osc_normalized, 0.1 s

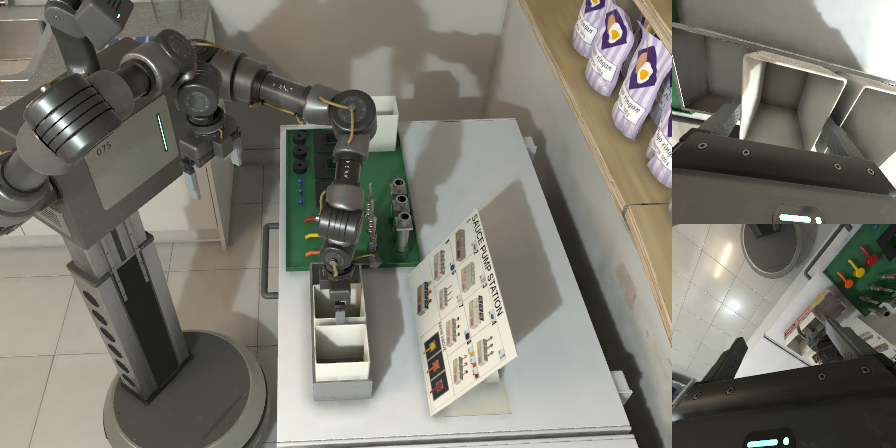R 313 48 542, 0 0 -100, 0 100 0, 110. L 530 166 150, 0 0 -100, 62 -79 0, 102. Base. Camera 1050 -587 1434, -39 55 -74, 82 58 0

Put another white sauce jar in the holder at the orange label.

[0.000, 0.000, 0.000, 0.000, 0.000, 0.000, -1.00, 0.003, -0.002, 0.000, 0.000, 0.000, 0.000, -1.00, 0.000, 0.000, 0.000]
